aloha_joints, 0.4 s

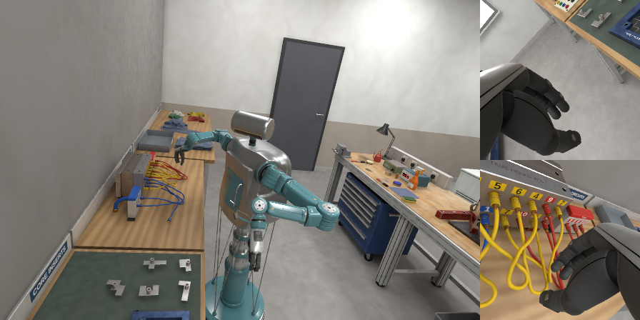R joints 116 110 -113 140 47 -101 96, 275 -503 238, -1 0 -100, 35 -94 0, 28, tips 15 25 125, 21 69 125, 4 68 125. L joints 113 110 -111 140 48 -100 97, 275 506 236, 0 -1 -100, -34 -94 1, 29, tips 15 -25 125, 21 -68 125, 4 -69 125. Torso joints 404. Base. Camera 799 1202 989, -47 -81 -36, -88 45 14
[1.976, 1.919, -1.936, 2.445, 0.832, -1.738, 1.690, 0.30, 0.015, -0.025, 0.125, 0.021, -0.068, 0.125, 0.004, -0.069, 0.125, 2.019, 1.920, -1.969, 2.452, 0.821, -1.757, 1.682, 0.29, 0.015, 0.025, 0.125, 0.021, 0.069, 0.125, 0.004, 0.068, 0.125, 0.404, 0.000, 0.000, 0.000]

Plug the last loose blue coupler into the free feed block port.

[1.977, 1.917, -1.936, 2.449, 0.832, -1.743, 1.693, 0.30, 0.015, -0.024, 0.125, 0.021, -0.068, 0.125, 0.004, -0.069, 0.125, 2.019, 1.925, -1.969, 2.450, 0.820, -1.752, 1.676, 0.29, 0.015, 0.025, 0.125, 0.021, 0.069, 0.125, 0.004, 0.069, 0.125, 0.404, 0.002, 0.041, 0.041]
